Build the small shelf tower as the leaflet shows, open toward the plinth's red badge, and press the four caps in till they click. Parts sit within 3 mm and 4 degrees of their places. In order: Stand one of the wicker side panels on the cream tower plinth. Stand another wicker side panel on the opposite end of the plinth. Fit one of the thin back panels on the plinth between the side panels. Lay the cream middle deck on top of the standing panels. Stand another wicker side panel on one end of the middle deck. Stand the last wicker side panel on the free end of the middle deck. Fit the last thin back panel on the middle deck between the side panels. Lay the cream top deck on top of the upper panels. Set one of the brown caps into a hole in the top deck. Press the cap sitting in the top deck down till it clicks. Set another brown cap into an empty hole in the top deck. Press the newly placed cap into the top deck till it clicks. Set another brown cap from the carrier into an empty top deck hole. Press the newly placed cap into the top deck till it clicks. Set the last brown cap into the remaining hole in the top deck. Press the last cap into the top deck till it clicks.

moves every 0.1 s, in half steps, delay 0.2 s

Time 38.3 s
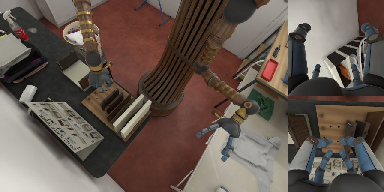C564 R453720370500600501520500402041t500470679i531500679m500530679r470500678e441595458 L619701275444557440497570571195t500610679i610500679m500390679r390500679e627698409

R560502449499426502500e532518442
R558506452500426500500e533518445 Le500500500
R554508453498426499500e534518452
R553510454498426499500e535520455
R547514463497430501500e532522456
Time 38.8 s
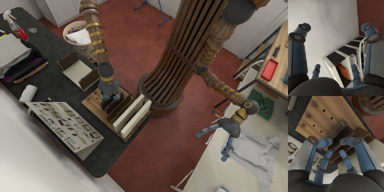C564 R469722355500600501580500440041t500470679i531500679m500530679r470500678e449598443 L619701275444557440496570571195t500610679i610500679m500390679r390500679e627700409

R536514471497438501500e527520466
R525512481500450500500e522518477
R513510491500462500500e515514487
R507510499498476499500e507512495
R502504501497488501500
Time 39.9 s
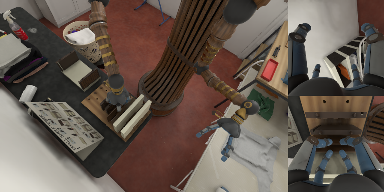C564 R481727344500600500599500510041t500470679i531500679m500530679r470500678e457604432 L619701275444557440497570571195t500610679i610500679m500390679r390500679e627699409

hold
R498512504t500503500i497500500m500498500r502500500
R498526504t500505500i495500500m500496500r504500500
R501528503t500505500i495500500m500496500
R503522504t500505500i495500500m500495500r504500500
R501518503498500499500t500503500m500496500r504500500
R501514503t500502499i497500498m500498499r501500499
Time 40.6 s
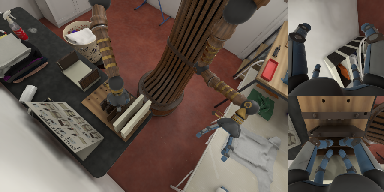C564 R481732344500600500599500510033t500475679i526500679m500527679r473500678e458608432 L619701275444557440497570571195t500610679i610500679m500390679r390500679e627699409

R501510503t500505498i492500496m500493497r506500497
R501504503t500500501i499500500m500499500r502500500
R501500503t500499501i502500502r501500502
Rr499500502
Rm500501501
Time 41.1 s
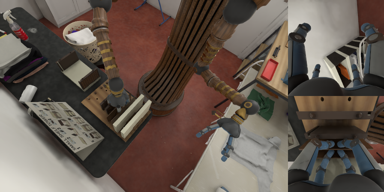C564 R481735344501600499599499510023t500478679i521500678m500521678r478500677e459611432 L619701275444557440497570571195t500610679i610500679m500390679r390500679e627699409

hold
Rt500503500i497500500m500498500r503500500
Rt500505500i495500500m500495500r505500500
Rt500505500i494500500r505500500
Rt500505500i494500500m500495500r505500500
Rt500505500i494500500m500495500r505500500
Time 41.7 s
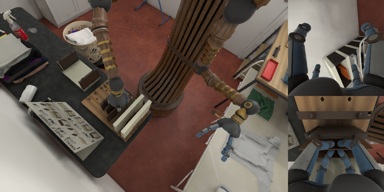C564 R481735344501600499599499510020t500481679i520500679m500520679r480500679e459611432 L619701275444557440497570571195t500610679i610500679m500390679r390500679e627699409

Rt500505500i494500500m500495500r506500500
Rt500501499i493500499m500497499r501500499
Rt500505497i493500496m500493496r507500496
Rt500509494i487501491m501487492r514499491
Rt500512493i483501488m501482489r519499489
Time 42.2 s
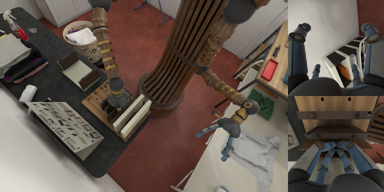C564 R481735344501600499599500510011t500485679i514499680m499516679r484500680e459611432 L619701275444557440497570571195t500610679i610500679m500390679r390500679e627699409

Rm502484490
Ri484502490r516498490
R501496503
R501484503m502485491e500488496
R499468502
R501448503
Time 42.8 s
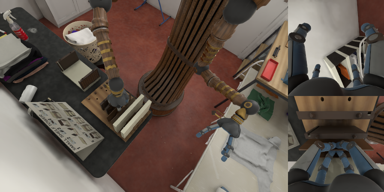C564 R481735345501600499599500510007t500487678i512499678m499513678r487501678e459611432 L619701275444557440497570571195t500610679i610500679m500390679r390500679e627699409

R500430504r515496491
R497412507499508502500e481442511
R490400511496516503500e476428517
R478392523491526505500e467420537 Le497500496
R460392536488536507500i485503490m503485491e460416556 Le497494501
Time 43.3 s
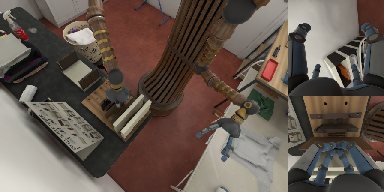C564 R480717345499600498600501506007t500487678i512499678m499513678r487501678e455600434 L619701275444557440497571571195t500610679i610500679m500390679r390500679e627699409

R440404551483546507500e457420572
R427426565481552507500e455434589
R414446574478554505500e456448601
R407464578479552503500i485504491m503485491r515495491e460464607
R404478580477552502500e463480613
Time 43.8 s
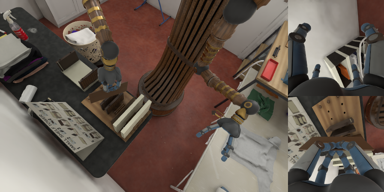C564 R465692357488598485594506466006t500487678i512499678m499513678r487501678e444577452 L619701276444557440497571571195t500610679i610500679m500390679r390500679e627699409

R406488581475550501500e468498613
R405498583474548499500e472512619
R405506583474546499500e477526622
R406512581472542498500e484538626
R404514580472540498500i484505491m504485491r515494491e492548623
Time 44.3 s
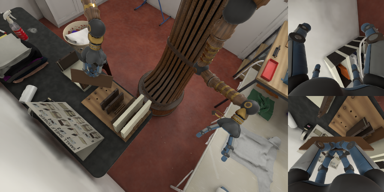C564 R441688376478593472570495429007t500487678i512499678m499513678r487501678e434572484 L619701275444557440497571571195t500610679i610500679m500390679r390500679e627699409

R406518581473540496500e500558624
R407522579474538494500e508564622
R407526578474534494500e517570612
R408528576476530495500e522564602
R413532571483520498500e521548577
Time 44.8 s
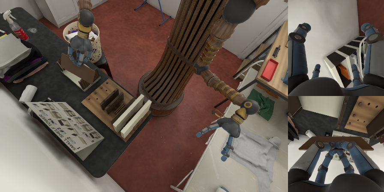C564 R411694400467585459534470411007t500487678i512499678m499513678r487501678e433585519 L619701276444557440497571571195t500610679i610500679m500390679r390500679e627699409

R423534563491510500500t499511494m505485491r515493491e516530550
R443532546496504500500e508514524
R463530531
R483526516
R497522505
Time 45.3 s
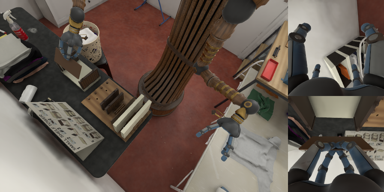C564 R391703416464581454521459411007t500487678i512499678m499513678r487501678e438595537 L619701276444557440497571571195t500610679i610500679m500390679r390500679e627699409

R504514502
R502506501
Rt499511494i484506490r515492491
hold
hold
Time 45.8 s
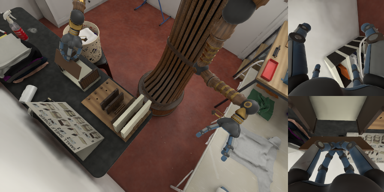C564 R389708417463581454522459411007t500487678i512499678m499513678r487501678e438599538 L619701276444557440497571571195t500610679i610500679m500390679r390500679e627699409

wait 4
R503496499t499511494i484507490m506485491r515491491
hold
hold
hold
R504506500501500503500
R506512501502500505500
R510512503
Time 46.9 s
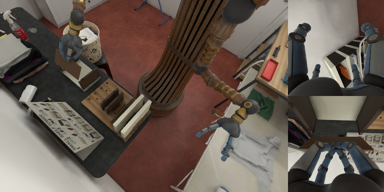C564 R389708417463581454522459411007t500487678i512499678m499513678r486500678e438599538 L619701276444557440497571571195t500610679i610500679m500390679r390500679e627699409

R508508506501500503500
R509506509
R509504509
R509502504
R512502499
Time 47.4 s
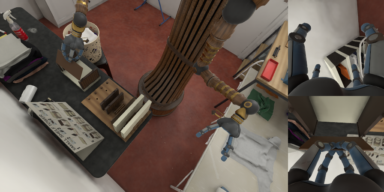C564 R391711419461580455523461411007t500487678i512499678m499513678r486500678e439604539 L619701276444557440497571571195t500610679i610500679m500390679r390500679e627699409

R510500498499502497500
R504498500503504495500t499511493i484507490m507486491r515491491
R499494497509504491500
R493492492515504487500
R487486485522502482500e472438415
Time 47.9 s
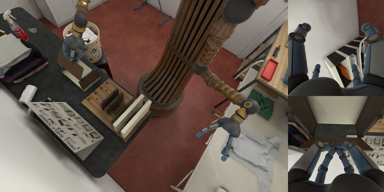C564 R392712419463582457520462410007t500487678i512500678m499513678r487500678e439604539 L619701276444557440497571571195t500610679i610500679m500390679r390500679e627699409

R482482478528500478500e475452408 Le502498501
R482482473529500476500t499511494
R483486472529500476500t499511494
R481486471529500476500t499511494m508486492
R480492473528500478500t499511494i484508490
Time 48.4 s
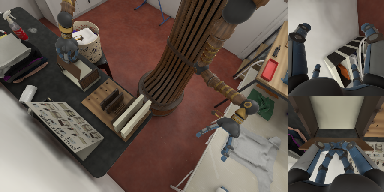C564 R388710415477594475513477404007t500487678i512500678m499513677r487500678e433592519 L619701276444557440497570571195t500610679i610500679m500390679r390500679e627699409

R478498472527500480500t499511494
R481504475523500484500t499511494e507526393
R490504484513500491500t499511494
Rt499511494
Rt499511493
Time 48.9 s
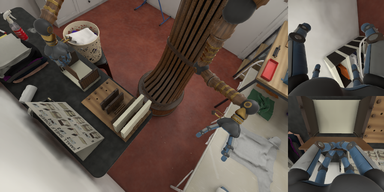C564 R383709407498600500511500401007t500487678i512500678m499514678r487500678e432595492 L619701275444557440497571571195t500610679i610500679m500390679r390500679e627699409

Rt499511493
Rt499511493
Rt499511494
Rt499511494
Rt499511494
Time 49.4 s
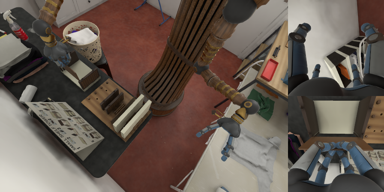C564 R383709407498600501511501401007t500488678i512500678m499514678r487501678e433596489 L619701276444557440497571571195t500610679i610500679m500390679r390500679e627698409

R501500503t498511494
R501520503t498511493
R501542503t498511493
R502554501t498511493
R500556500501500498500t498511494e509544471
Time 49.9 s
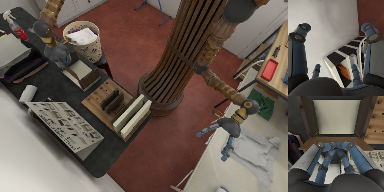C564 R382713407498600501511501401007t500488678i512500678m499514678r487501678e433597489 L619701276444557440497571571195t500610679i610500679m500390679r390500679e627698409

R500556500t498511494e510540465
R502554501502500501500t498511494e512542470
R502544501t498511493m509485491e511538477
R502534501t498511493
R502522501t498511494
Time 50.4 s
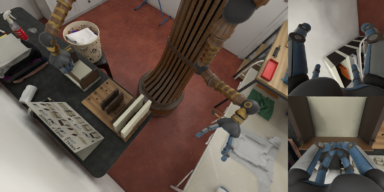C564 R382729407500600502511502401007t500487678i512500678m499514678r487500678e435608483 L619701276444557440497570571195t500610679i610500679m500390679r390500679e627699409

R502516501t498511494
R502508501t498511494i484509490
R502504501t498511493
Rt498511493
Rt498511493
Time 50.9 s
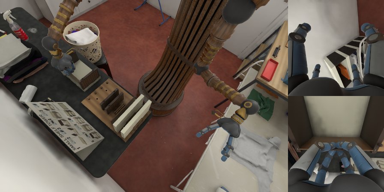C564 R382734407499600502511502401007t500487678i512500678m499514678r487500678e437613480 L619701276444557440497571571195t500610679i610500679m500390679r390500679e627699409

Rt498511493
Rt498511493
Rt498511494
Rt498511494
Rt498511494
Rt498511493i484509489m509486491
R502500501t499509495i488504493m507489494r511493494
Rt500503499i496502498m502496498r504497498
Rt500499500i501500500m500501500r499500500
Rt500499500m500501500r499500500
Rt500498500i502501500m501502500r498499500
Rt500498500i503501500m501503500r498499500
Rt500494500i508501500m501507500r494499500
Rt500486500i515501500m501514500r486499500
Rt500482500i517501500m501517501r483499500
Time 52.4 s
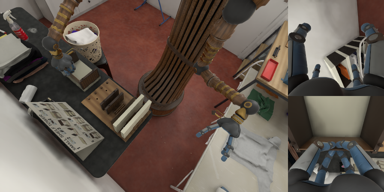C564 R382734407499600502511502401011t500485678i514499678m499516678r484501678e437614480 L619701276444557440497571571195t500610679i610500679m500390679r390500679e627699409

Rt500485500i515500501m501515501r485500501
Rt500492500i509500501m500508501r491500501
hold
R501492503
R502472501m500501500
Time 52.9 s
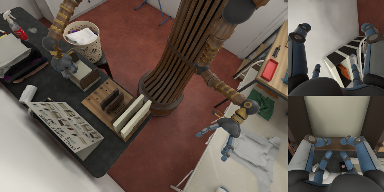C564 R382734407499600502511502401051t500464678i534500679m500535678r466500679e437614480 L619701276444557440497571571195t500610679i610500679m500390679r390500679e627699409

R508450497
R530444483e491458505
R553448468501502498500e495456493
R577458450501516498500e499466484
R596466439500530500500e500472476
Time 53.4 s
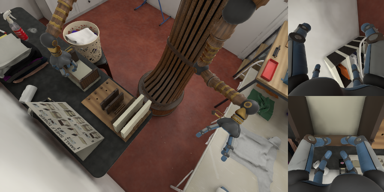C564 R384726405499600502511502401053t500464678i536500679m500536679r464500679e435607483 L619701276444557440497571571195t500610679i610500679m500390679r390500679e627699409

R602472436500538500500e504474464
R599476437498542499500e506474459
R601480437498544499500e509482453
R601480437498544499500e512486448
R601480437499544497500e515486445
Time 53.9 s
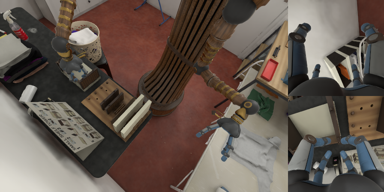C564 R409717389499600502483501401053t500464678i536500679m500536679r464500679e435597477 L619701275444557440497571571195t500610679i610500679m500390679r390500679e627699409

R599480437499546497500e518490444
R600482435498546499500e521494437
R602484436498546499500e525494434
R601484437498546499500
R600486439498544499500
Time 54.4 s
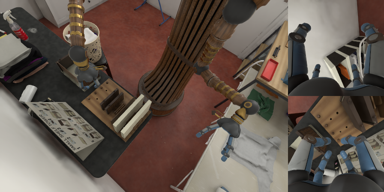C564 R436712371499600501443501418053t500464678i536500679m500536679r464500679e439592462 L619701275444557440497571571195t500610679i610500679m500390679r390500679e627699409

R600486439500544500500e536502429
R601486437500546500500e542496427
R601488437498544499500e544498430
R599488437498544499500e547504429 Le498498499
R600492439497542501500e552510428
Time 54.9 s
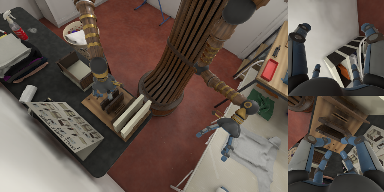C564 R461709354499600501416500446053t500464678i536500679m500536679r464500679e448591443 L619701275444557440497570571195t500610679i610500679m500390679r390500679e627699409

R599496441498540499500e554512433 Le496510494
R587492444498530499500e555506440
R574500456498518499500 Le502490501
R556510471497508501500
R535512482
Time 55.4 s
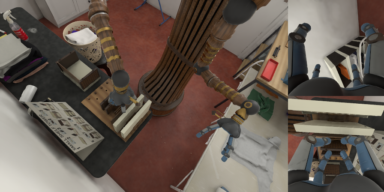C564 R490707334500600501401500486053t500464678i536500679m500536679r464500679e462591425 L619701275444557440497571571195t500610679i610500679m500390679r390500679e627698409

R516506490498500499500
R507506499
hold
hold
hold
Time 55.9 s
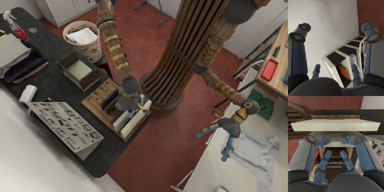C564 R499709329500600500401500490053t500464678i536500679m500536679r464500679e468595419 L619701275444557440497570571195t500610679i610500679m500390679r390500679e627699409

hold
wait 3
R499500506
hold
hold
hold
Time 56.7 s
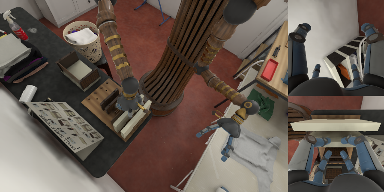C564 R499710329500600500401500490053t500464678i536500679m500536679r464500679e468595419 L619701275444557440497570571195t500610679i610500679m500390679r390500679e627699409

R500512504
R499526506e511512492
R501528507e510516494 Le497502496
R500520504
R499518506
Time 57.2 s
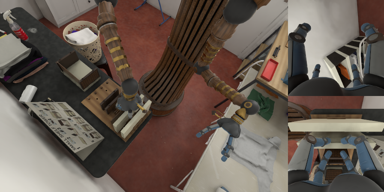C564 R499714330500600500401500489053t500464678i536500679m500536679r464500679e469597419 L619701275444557440497570571195t500610679i610500679m500390679r390500679e627698409

R498512504
R501510503
R501506503
hold
hold
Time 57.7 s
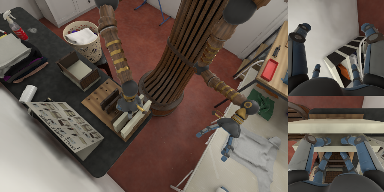C564 R499718330500600500401500490053t500464678i536500679m500536679r464500679e469600419 L619701275444557440497570571195t500610679i610500679m500390679r390500679e627699409

hold
Rt500504500i494500500m500496500r505500500
hold
Rt500504500i494500500m500496500r505500500
Rt500504500i494500499m500495500r505500500
Rt500504500i499500499r505500500
Rt500504500m500495500r501500499
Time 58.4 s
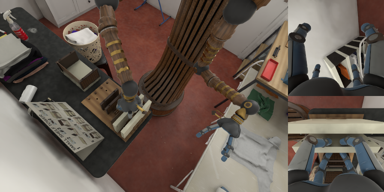C564 R499718330500600500401500490045t500468678i531500679m500532679r469500679e469600419 L619701275444557440497570571195t500610679i610500679m500390679r390500679e627699409

Rt500502499i493500497m500495498r506500497
Rt500510495i480500491m500484492r518499491
Rt500518490i471501485m501473485r528499485
R501498503t500520489i470502483m502471483r530498483
Ri474504485m504474485
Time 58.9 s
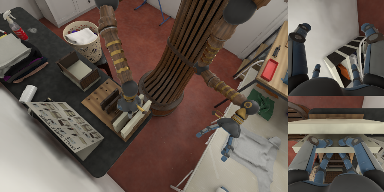C564 R499719330500600500401500490035t500472678i525498677m498526678r473501678e469600419 L619701275444557440497570571195t500610679i610500679m500390679r390500679e627699409

Ri475506485m505475485r526494484
R501488503
R501476503i475507485m506475485r526493485
R500458504
R500440504i475508485r526491485e494466499
R498422504e493448501
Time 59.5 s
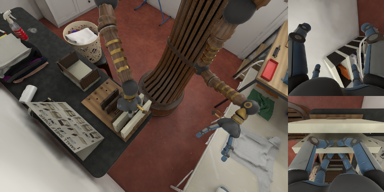C564 R499716330500600500401500490032t500473677i523496677m497524677r476504677e469599419 L619701275444557440497570571195t500610679i610500679m500390679r390500679e627699409

R498408508i475509485m507475485r526490485
R491398523
R482396542502500501500m508476485r526489484e468434535
R470402563497494505500e454424558
R460418583489482510500t500519489i475510485r526488484e447414579
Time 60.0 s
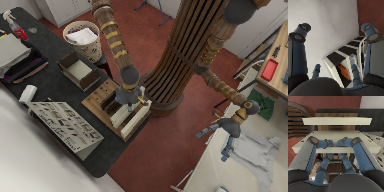C564 R498692333500600499401500490032t500473677i523496677m497524677r476503677e463585423 L619702275444557440497570571195t500610679i610500679m500390679r390500679e627699409

R450438596482472518500
R443456606476464526500i475511485m509476485r526487484
R440474607476462531500e458428606
R438488606477462533500i475512485m510476485r526486484e469440598
R439498599480462537500e472460591
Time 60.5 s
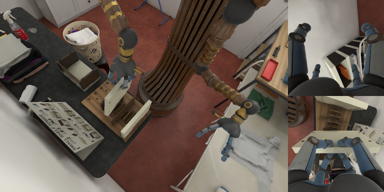C564 R484675357484597481407479468032t500473677i523497677m497524677r476503677e449561447 L619701275444557440497571571195t500610679i610500679m500390679r390500679e627699409

R442506594482464538500i475513485r525485484e464504594
R442512588485466537500e448560613
R440516584484470539500i475514485m511476485r525484484e444602631
R438520583485472541500e453626644
R439524582486472544500t499519489r525483484e470630650
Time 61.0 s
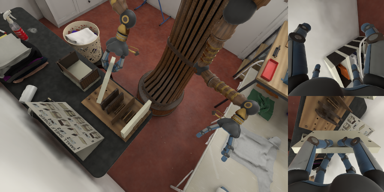C564 R467676381464582456436444447032t500473677i523497677m497524677r476503677e439558476 L619701275444557440497570571195t500610679i610500679m500390679r390500679e627699409

R441526576486476544500e489632657 Le502494501
R440528573487478545500e510618651
R439534571489480546500t499519489i475515484m512476485r525482484e526606645
R439536568488482548500e532580624
R436540569490484548500e534558596
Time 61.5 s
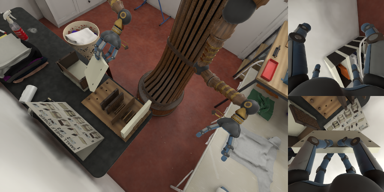C564 R449682402449558437478420444032t500473677i523497677m497524677r476502677e433590518 L619701276444557440497571571195t500610679i610500679m500390679r390500679e627699409

R432546567492486549500t499519489i475516484m513476485e533550580
R430550568492488549500e533552565
R430554566492490549500e540568564
R429558566494492550500e562596579
R425566564494494550500t499519489i475517484m514476485e578616577
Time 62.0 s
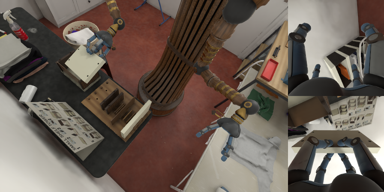C564 R430693420439526425524416451032t500473677i523497677m497524677r476502677e442606544 L619701276444557440497570571195t500610679i610500679m500390679r390500679e627699409

R426570562494496544500e578614555
R435572553496498527500e573602537
R445570540498500513500t499519489i475518484m515475484e568590526
R461560526e554572513
R478548514e538554500
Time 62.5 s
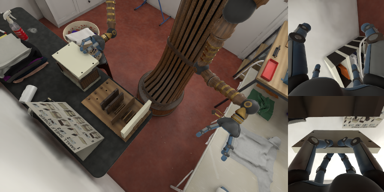C564 R411712436438501422554429456032t500473677i523497677m497524677r476502677e461633561 L619701276444557440497571571195t500610679i610500679m500390679r390500679e627699409

R490534506e528540498
R499522502e521532497
R502512501t499519489m516475484e520524501
R500504500t499519489m517475484e517518502
Rt499519489e509510500
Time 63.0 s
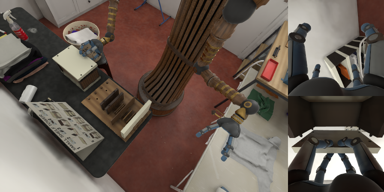C564 R407723438438500422555429456032t500473677i523497677m497525677r476502677e471647563 L619701276444557440497571571195t500610679i610500679m500390679r390500679e627699409

R503498499t499519489
Rt499519489m517475484
Rt499519489
Rt499519489
Rt499519489m518475484
Rt498520489
Rt498520489
Rt498520489
Rt498520488
R503496499t498520488
R504496497t498520488
Rt498519488
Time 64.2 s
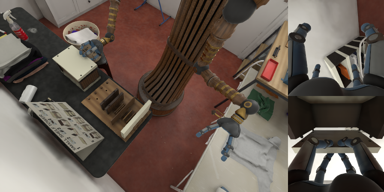C564 R407723438437501422554429455032t500474677i524497677m498525677r476503677e473649563 L619701276444557440497571571195t500610679i610500679m500390679r390500679e627699409

Rt498519488
Rt498519489
Rt498519489
R503500499496500503500t498519489
R503506499496500505500t498520489e511520492
R501510498496500505500t498520489e517528493
